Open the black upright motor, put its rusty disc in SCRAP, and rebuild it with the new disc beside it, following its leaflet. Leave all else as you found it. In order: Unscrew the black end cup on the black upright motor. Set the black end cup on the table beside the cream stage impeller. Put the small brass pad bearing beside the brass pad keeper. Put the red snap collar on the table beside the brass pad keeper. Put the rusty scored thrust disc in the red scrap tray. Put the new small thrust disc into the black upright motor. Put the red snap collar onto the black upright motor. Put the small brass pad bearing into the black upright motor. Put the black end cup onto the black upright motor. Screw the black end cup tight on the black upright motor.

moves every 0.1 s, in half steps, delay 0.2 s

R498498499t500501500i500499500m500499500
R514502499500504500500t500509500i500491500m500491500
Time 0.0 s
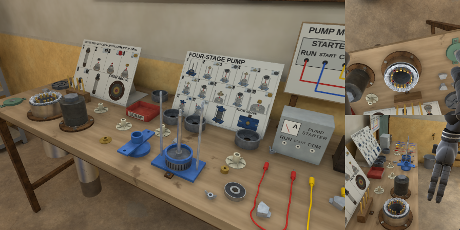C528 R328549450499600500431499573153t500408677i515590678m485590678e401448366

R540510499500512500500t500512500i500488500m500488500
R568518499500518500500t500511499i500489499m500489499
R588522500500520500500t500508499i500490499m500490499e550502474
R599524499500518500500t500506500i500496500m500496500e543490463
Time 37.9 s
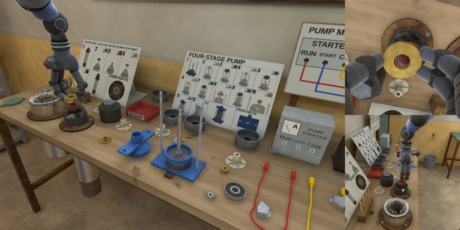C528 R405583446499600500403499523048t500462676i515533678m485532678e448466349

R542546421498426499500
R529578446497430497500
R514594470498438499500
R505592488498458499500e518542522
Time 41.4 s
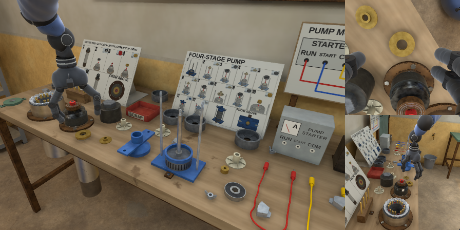C528 R414591430501600500405500470099t500434676i515555678m485555678e458466337

R468474551498544499500t500510500i500487484m500487484
R465488554500544500500t500510500i500489488m500488488
R464498556500544500500t500512493i500490494m500490493
R467504556501544498500t500512487i500497498m500497497
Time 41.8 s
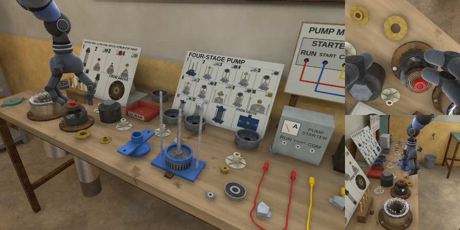C528 R409583440500600499400500506066t500447677i515535664m485536664e451466345

R469514550501542498500t500512483i500496499m500496499
R473522542501542498500t500511489m500498500e487530547
R480526527501538498500t500509495i500498500e495528535
R487526515501528498500t500504502i500497499m500497499e502528523
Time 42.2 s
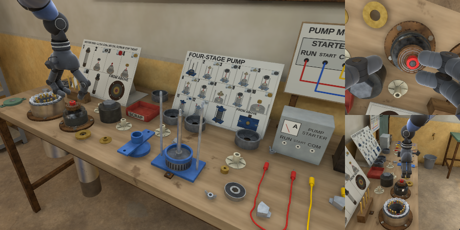C528 R402585451500600499407500537043t500464661i515529660m485529660e447471356

R493518505500516500500t500493504i500500501m500499500e507522511
R497506500t500499499i500501500
Rt500504497i500501500
Rt500506497m500501500
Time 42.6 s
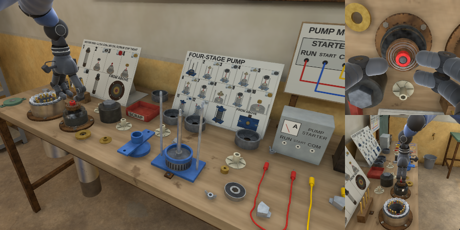C528 R400589454500600499415501553039t500465662i515527660m485527660e447475359

hold
R497508500
R497520500
R497524500
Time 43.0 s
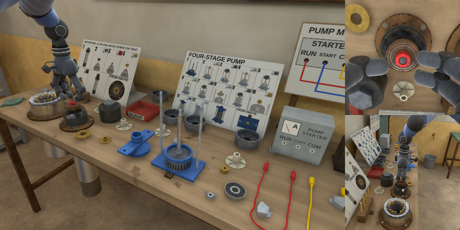C528 R400590454500600499415500553035t500471658i515528660m485528660e447475359

R497520500
R497514500
R498510499
R498506499
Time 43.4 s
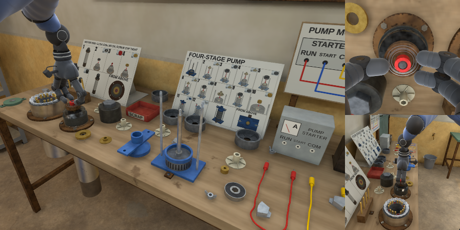C528 R400594454500600499415500553035t500471658i515528660m485528660e448478361

R498504499m500500501
Ri500500501
Rt500501499i500499500m500499500
Rt500504499i500497500m500497500
Rt500508497i500493498m500493498
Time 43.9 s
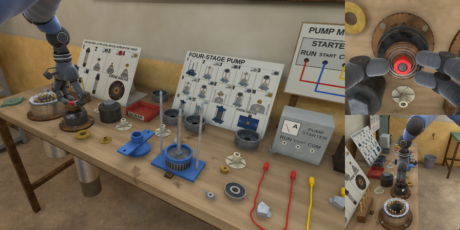C528 R400595454500600499415500553034t500471658i515527659m485527659e448478361

Rt500513494i500489496m500489496
Rt500514493i500488495m500488495
Rt500512495i500490497m500490497
Rt500510496i500491498m500493499
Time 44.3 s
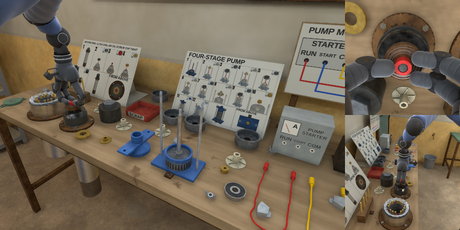C528 R401596454500600499415500553014t500481654i515518656m485517655e449479361

R494498501501500498500t500511496i500490498m500493499
Rt500513495i500489496m500491498
Rt500514494i500488496m500491497
R497498500500500500500i500487495m500490496
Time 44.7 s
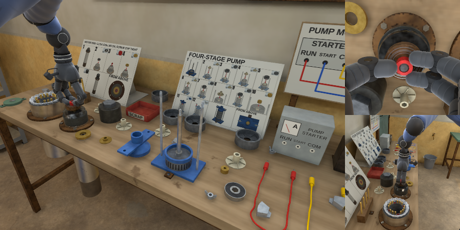C528 R401595454500600500415500553013t500482656i515518658m485515657e449479360

Rt500514493
hold
hold
hold
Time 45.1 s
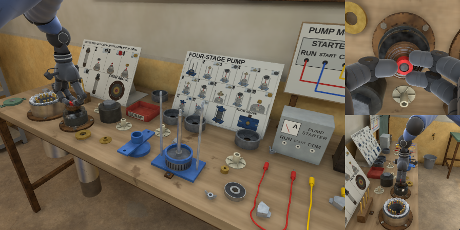C528 R401595454499600500415499553012t500482657i515517659m485515658e450479360

R497498500500500500500
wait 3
Rt500512494i500488494
Rt500506497i500494497m500496498
Rt500499500i500501500m500501500
Rt500498500i500502500m500502500
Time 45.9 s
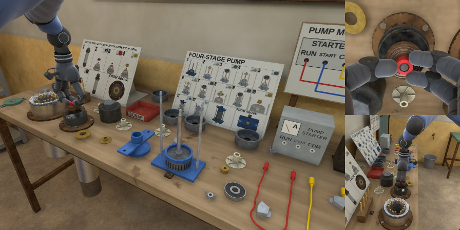C528 R401595454498600500415499553013t500482657i515518659m485516658e450479359

Rt500497500i500503500m500503500
Rt500496500i500504500m500504500
Rt500491501i500508501m500509501
Rm500508501
Rt500495501m500506501
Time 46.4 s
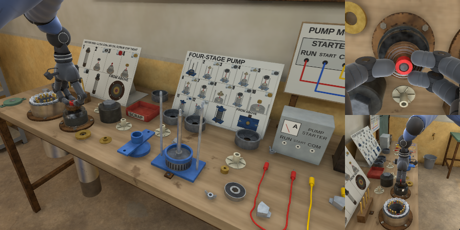C528 R401595454499600500415499553023t500476657i515522659m485521659e450479360

Ri500504501m500503501
hold
Ri500503501
Rm500501501
Rm500502501
hold
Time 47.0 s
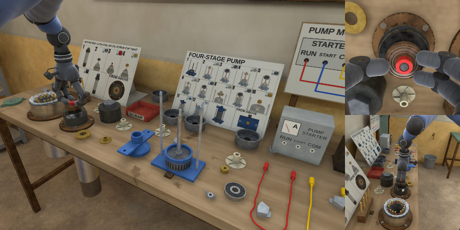C528 R401595454499600500415499553034t500471658i515528660m485527660e450479359

hold
R494492501
R494488501500500497500
R494494501i500500501
R496508499i500499500
R498512499
R500510500i500499499m500500499
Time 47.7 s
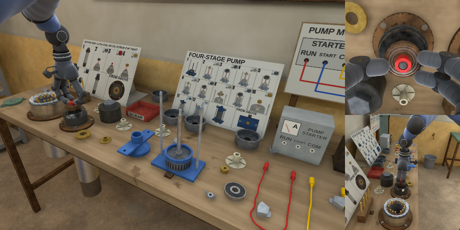C528 R400594454500600500415500553035t500471658i515529661m485528661e449478360

hold
Rt500500501m500500501
hold
hold
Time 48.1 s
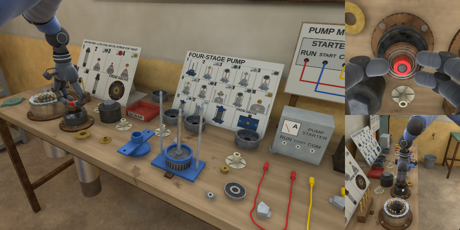C528 R400595454500600500415500553034t500471658i515527659m485527659e449479360

Rt500504501i500496501m500496501
hold
Ri500496501m500496501
R497506500t500503500i500496501m500496501
Ri500496501m500496501
Rt500503501i500496501m500496501
